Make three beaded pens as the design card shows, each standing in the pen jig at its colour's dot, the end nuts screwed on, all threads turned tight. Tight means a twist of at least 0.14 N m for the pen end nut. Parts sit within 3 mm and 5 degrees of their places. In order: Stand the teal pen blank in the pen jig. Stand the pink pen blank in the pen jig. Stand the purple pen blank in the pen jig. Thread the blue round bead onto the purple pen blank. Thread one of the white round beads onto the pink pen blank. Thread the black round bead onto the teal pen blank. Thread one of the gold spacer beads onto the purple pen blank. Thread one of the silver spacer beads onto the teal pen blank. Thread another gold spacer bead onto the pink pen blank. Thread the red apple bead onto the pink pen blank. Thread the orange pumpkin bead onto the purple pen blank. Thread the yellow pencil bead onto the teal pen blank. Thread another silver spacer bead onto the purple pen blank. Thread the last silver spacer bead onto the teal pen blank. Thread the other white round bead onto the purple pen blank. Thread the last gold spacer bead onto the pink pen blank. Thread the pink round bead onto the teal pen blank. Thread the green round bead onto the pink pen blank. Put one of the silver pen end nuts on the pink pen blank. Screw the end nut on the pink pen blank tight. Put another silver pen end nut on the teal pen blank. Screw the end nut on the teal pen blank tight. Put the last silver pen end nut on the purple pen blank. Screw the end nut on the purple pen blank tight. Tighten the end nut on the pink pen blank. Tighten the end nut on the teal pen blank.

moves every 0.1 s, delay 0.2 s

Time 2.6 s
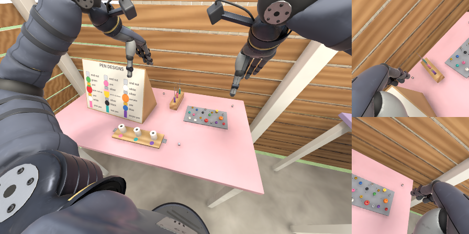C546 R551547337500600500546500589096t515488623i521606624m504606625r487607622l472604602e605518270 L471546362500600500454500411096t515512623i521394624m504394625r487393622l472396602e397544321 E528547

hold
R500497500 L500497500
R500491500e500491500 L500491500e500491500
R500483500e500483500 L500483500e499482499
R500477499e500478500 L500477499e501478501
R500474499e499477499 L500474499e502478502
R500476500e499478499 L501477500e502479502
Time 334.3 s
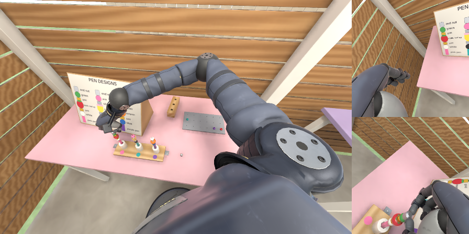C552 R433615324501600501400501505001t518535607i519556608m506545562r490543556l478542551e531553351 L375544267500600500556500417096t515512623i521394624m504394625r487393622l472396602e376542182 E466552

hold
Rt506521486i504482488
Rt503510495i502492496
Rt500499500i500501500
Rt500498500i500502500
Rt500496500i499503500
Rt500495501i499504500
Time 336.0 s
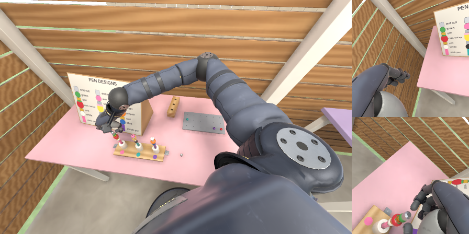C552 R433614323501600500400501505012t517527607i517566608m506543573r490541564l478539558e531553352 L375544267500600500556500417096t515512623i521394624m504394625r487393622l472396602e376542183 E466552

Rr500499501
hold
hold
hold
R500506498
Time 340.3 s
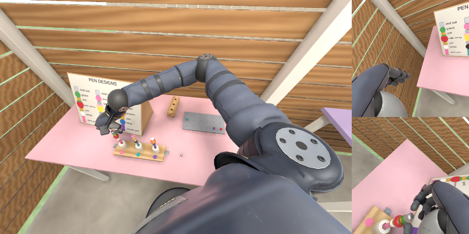C552 R433614323501600500400501510012t518528606i517566607m507543572r491539562l479539556e530554352 L375544267500600500556500417096t515512623i521394624m504394625r487393622l472396602e376542183 E466552

R500482499e500486501
R500483499r499500502l501500502
R500491499m500500501
R500498500
Rr500501501l500500501
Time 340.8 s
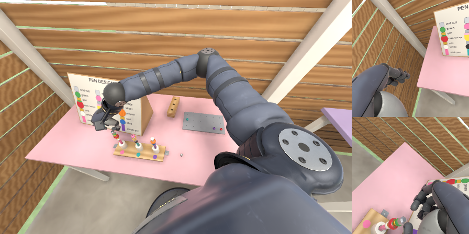C552 R432608323501600501400501510012t518528606i517566607m507543573r490539564l479539558e530550352 L375544267500600500556500417096t515512623i521394624m504394625r487393622l472396602e376542183 E466552

Rr500501501
R505501502500501500500
R513502505
R524505511500502500500
R535508517500504500500
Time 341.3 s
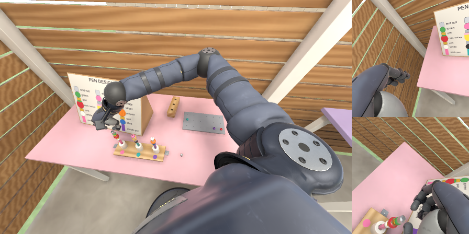C552 R435608324501600500401501510012t518528606i517566607m507543574r490540566l479539559e533550352 L375544267500600500556500417096t515512623i521394624m504394625r487393622l472396602e376542183 E466552

R544510520500504500500
R548510522500504500500e553502501
R549510522500504500500e554501497
R549510522500505500500e553501493
R549511522500505499500
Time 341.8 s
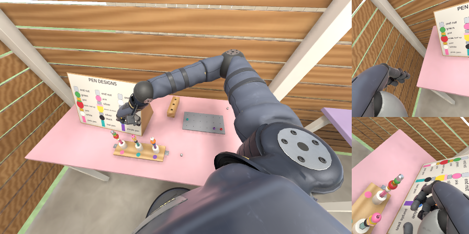C552 R455612333501600501401501517012t518528606i517566607m507543574r490540566l479539559e551551353 L375544267500600500556500417096t515512623i521394624m504394625r487393622l472396602e376542182 E466552

R549511523500504499500
R549511522500504500500
R549511522500504500500
R549511522500505499500
R548510522500505499500
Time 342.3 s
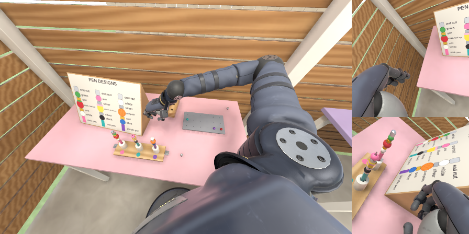C552 R484619346501600501403501526012t518528606i517566607m507543574r490540566l479539559e585553344 L375544267500600500556500417096t515512623i521394624m504394625r487393622l472396602e376542183 E466552

R548511522500504500500
R549511523500504500500
R549510523500504500500
R549510523500505500500
R549511522500505500500
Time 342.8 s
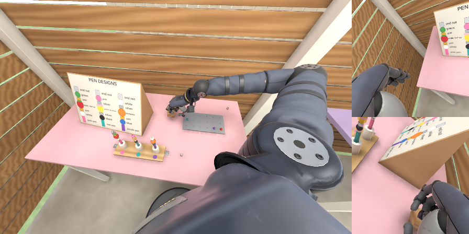C552 R507624357501600501406501533012t518528606i517566607m507543574r490540566l479539559e603553332 L375544267500600500556500417096t515512623i521394624m504394625r487393622l472396602e376542183 E466552

R549511522500504499500
R549511523500504499500
R548510523500505500500
R549511523500505500500
R549511523500504500500e508500486
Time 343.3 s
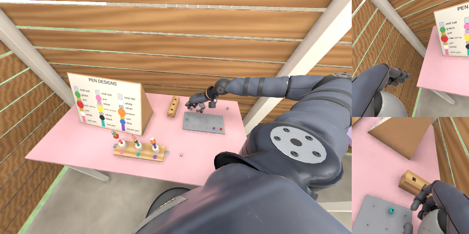C552 R536630370501600501409501542012t518528606i517566607m507543574r490540566l479539559e616551317 L375544267500600500556500417096t515512623i521394624m504394625r487393622l472396602e376542183 E466552

R549511522500504500500e507502489 Le499502502
R548510522500504500500e504501492
R549510523500504499500e501500496
R549511523500504499500e499502499
R549511523500505500500
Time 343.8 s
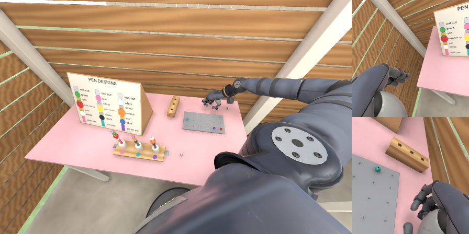C552 R560635381501600500412501548012t518528606i517566607m507543574r490540566l479539559e619551312 L375544267500600500556500417096t515512623i521394624m504394625r487393622l472396602e376542183 E466552

R549511523501505500500
R547510521501504499500
R545510520500504499500
R537508517500503500500
R527506513500502500500
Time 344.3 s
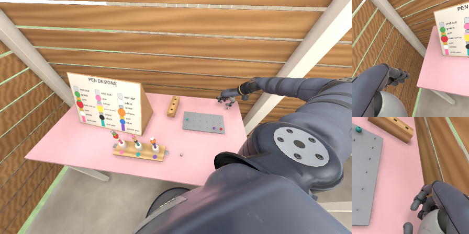C552 R588641394501600500417501556012t518528606i517566607m507543574r490540566l479539559e617552316 L375543267500600500556500417096t515512623i521394624m504394625r487393622l472396602e376542183 E466552

R516503508
R506501503500501499500
hold
hold
hold
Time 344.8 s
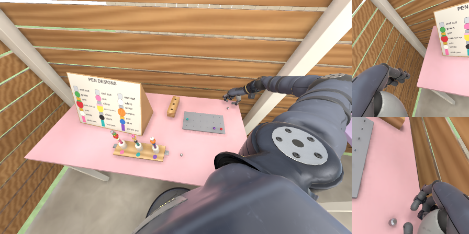C552 R596643398501600500418501558012t518528606i517566607m507543574r490540566l479539559e614553320 L375543267500600500556500417096t515512623i521394624m504394625r487393622l472396602e376542183 E466552

B496500497
B483500489
B468501478
R504498496501500501500 L504497495 B459501471
R506498495 B460501472
